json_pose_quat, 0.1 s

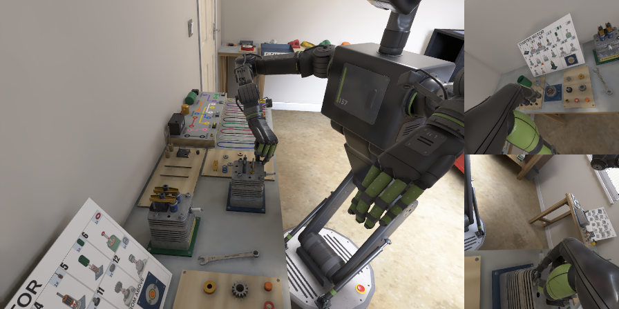R 365 -90 131, 24 8 -97, -32 95 0, 1, tips 13 35 124, 16 59 126, 6 44 72, -10 40 63, -21 39 57. L 404 344 339, 0 0 -100, -100 0 0, 96, tips 15 12 123, 21 -106 124, 4 -106 125, -13 -107 122, -28 -104 102. Base. Camera 780 530 652, -36 -74 -56, -90 43 2
{"right": {"position": [0.365, -0.090, 0.131], "rotation": [0.126, -0.160, 0.979, 0.022], "gripper": 0.001, "thumb": [0.013, 0.035, 0.124], "index": [0.016, 0.059, 0.126], "middle": [0.006, 0.044, 0.072], "ring": [-0.010, 0.040, 0.063], "little": [-0.021, 0.039, 0.057]}, "left": {"position": [0.404, 0.344, 0.339], "rotation": [0.001, 0.707, -0.707, 0.000], "gripper": 0.096, "thumb": [0.015, 0.012, 0.123], "index": [0.021, -0.106, 0.124], "middle": [0.004, -0.106, 0.125], "ring": [-0.013, -0.107, 0.122], "little": [-0.028, -0.104, 0.102]}, "base": [0.000, 0.000, 0.000]}

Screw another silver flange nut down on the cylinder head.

{"right": {"position": [0.366, -0.090, 0.129], "rotation": [0.130, 0.009, 0.991, 0.003], "gripper": 0.000, "thumb": [0.017, 0.046, 0.120], "index": [0.018, 0.047, 0.122], "middle": [0.006, 0.044, 0.069], "ring": [-0.010, 0.040, 0.062], "little": [-0.021, 0.039, 0.055]}, "left": {"position": [0.405, 0.344, 0.339], "rotation": [0.002, 0.707, -0.707, 0.000]}}
